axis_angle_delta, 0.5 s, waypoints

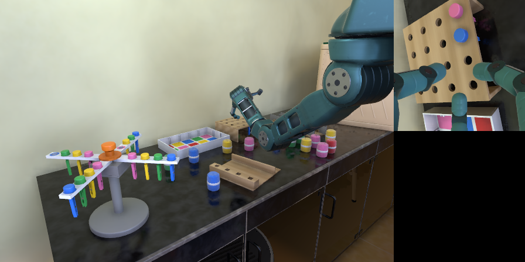R 649 -379 141, 32 -54 -78, -40 67 -63, 35, tips 0 -26 153, 22 13 153, -22 13 153. Base. Camera -79 630 475, 69 -65 -32, -69 -72 -4

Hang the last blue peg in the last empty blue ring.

position: 0.6 -5.7 -1.8; rotation: 0.20 0.12 -0.97 1.1; gripper: 3.5; thumb: 0.0 -0.1 0.0; index: 0.1 0.1 0.0; middle: 0.0 0.1 0.0
base: 0.0 0.0 0.0
